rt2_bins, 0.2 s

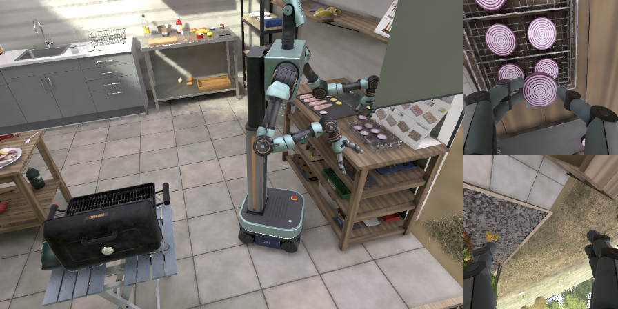R 429 -299 961, 57 0 -82, 46 83 32, 126, tips 0 -75 146, 12 74 147, -12 74 147. L 526 317 890, -8 -4 -100, -95 -31 9, 46, tips 0 31 145, 12 -31 147, -12 -32 147. Base. Camera 249 -1565 1870, -27 77 -58, 96 29 -6

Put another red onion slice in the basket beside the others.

0 128 128 128 128 128 128 0 128 128 128 128 128 128 128 128 128 142 94 129 128 132 138 192 128 128 128 128 128 128 128 128 128 128 128 128
